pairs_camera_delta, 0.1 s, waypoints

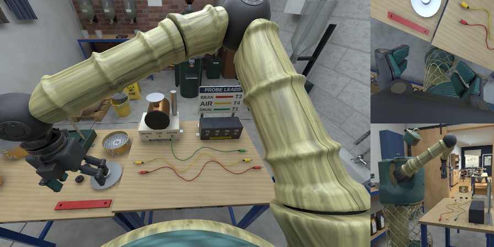R -295 162 403, 0 75 66, 99 -10 11, 103. Base. Camera 634, 0 -75 -66

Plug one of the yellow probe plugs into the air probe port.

position x=+13 y=-12 z=+35 rotation rx=+0.6 ry=-8.6 rz=-6.7 grip=-7 | base forward=-1 left=+0 turn_left=+0.0
